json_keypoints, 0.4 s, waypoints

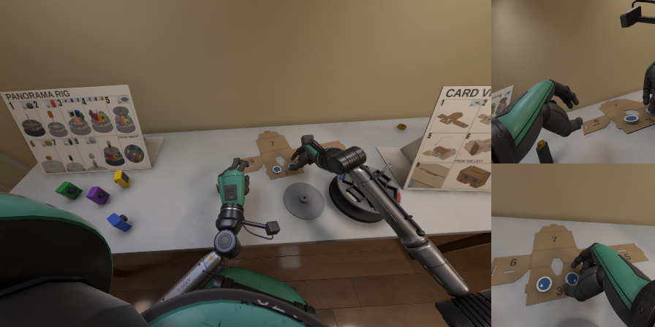R 546 -25 30, -1 50 -87, 100 -2 -2, 22, tips 15 21 125, 15 73 126, 6 43 74, -10 40 66, -22 40 60. L 423 121 85, 83 1 -56, -53 -34 -78, 26, tips 15 -26 124, 24 -67 125, 6 -68 125, -10 -40 66, -22 -40 59. Base. Camera 133 22 507, 60 20 -78, 27 -96 -4
{"right": {"points": [547.2, -84.2, 133.8, 525.0, -24.3, 30.1, 567.3, -25.0, 29.3], "thumb": [14.9, 20.9, 124.5], "index": [14.8, 73.0, 125.8], "middle": [6.1, 43.3, 74.3], "ring": [-9.6, 40.1, 66.1], "little": [-21.6, 39.6, 59.7]}, "left": {"points": [324.2, 119.9, 153.0, 411.1, 113.6, 67.3, 435.5, 129.3, 103.4], "thumb": [15.1, -25.9, 124.0], "index": [23.8, -66.9, 125.0], "middle": [6.2, -67.5, 125.0], "ring": [-10.0, -40.3, 66.0], "little": [-21.7, -39.6, 59.3]}, "base": [0.0, 0.0, 0.000]}

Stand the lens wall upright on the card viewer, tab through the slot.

{"right": {"points": [541.2, -84.0, 135.1, 524.5, -22.4, 31.3, 566.3, -26.7, 30.5], "thumb": [14.6, 20.2, 124.3], "index": [14.6, 72.5, 125.8], "middle": [6.0, 43.4, 74.5], "ring": [-9.6, 40.1, 66.7], "little": [-21.3, 39.8, 59.8]}, "left": {"points": [358.1, 17.2, 132.9, 444.6, 13.5, 46.6, 468.7, 30.1, 82.6], "thumb": [15.0, -25.9, 124.0], "index": [23.8, -66.9, 124.9], "middle": [6.1, -67.6, 125.0], "ring": [-10.1, -40.4, 66.1], "little": [-21.4, -39.6, 59.3]}, "base": [0.0, 0.1, 0.000]}
